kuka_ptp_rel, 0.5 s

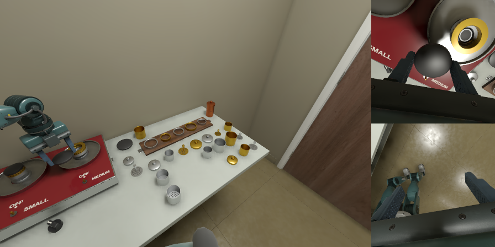R joints 132 77 -101 106 -72 115 -148, 358 -400 384, 0 0 -100, 0 -100 0, 110. L joints 67 78 -72 87 -94 87 70, 427 502 145, -1 -1 -100, 88 -47 0, 64. Torso joints 476. Base. Camera 116 9 568, 79 8 -60, 11 -99 0

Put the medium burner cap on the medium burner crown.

R: PTP_REL {A1 0.05, A2 0.02, A3 0.04, A4 0.03, A5 0.03, A6 0.06, A7 0.03}
L: PTP_REL {A1 4.09, A2 -13.17, A3 -1.13, A4 -21.01, A5 -2.70, A6 0.79, A7 -6.06}
L: GRIP(54.3)
